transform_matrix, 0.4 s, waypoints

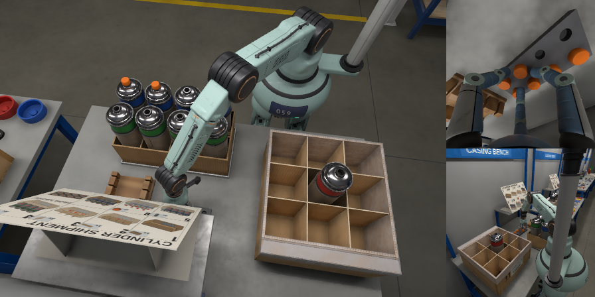R 518 -371 60, 5 -5 -100, 97 25 3, 40, tips 0 -28 147, 24 14 147, -24 14 147. Base. Camera 792 -156 1083, -47 -7 -88, -16 99 0
matrix: -0.248 0.968 0.046 0.518 0.967 0.250 -0.045 -0.371 -0.055 0.033 -0.998 0.060; gripper: 0.040; thumb: 0.000 -0.028 0.147; index: 0.024 0.014 0.147; middle: -0.024 0.014 0.147
base: 0.000 0.000 0.000

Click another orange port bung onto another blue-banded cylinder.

matrix: -0.248 0.968 0.047 0.518 0.967 0.250 -0.046 -0.372 -0.056 0.034 -0.998 0.038; index: 0.024 0.014 0.146; middle: -0.024 0.013 0.147
